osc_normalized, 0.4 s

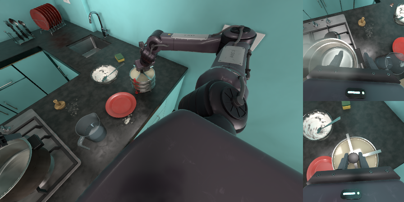R 516 -509 1057, 51 -24 -83, -43 -90 0, 31. L 599 162 1125, 53 -22 -82, -38 -93 0, 64. Base. Head -53 55. Camera 103 -64 1548, 34 -46 -82, -80 -60 0

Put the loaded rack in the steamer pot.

[-0.009, 0.008, 0.508, 0.000, 0.000, 0.000, 1.00, -0.006, 0.005, 0.003, 0.000, 0.000, 0.000, -0.17, 0.000, 0.000, 0.000, 0.000, 0.000]
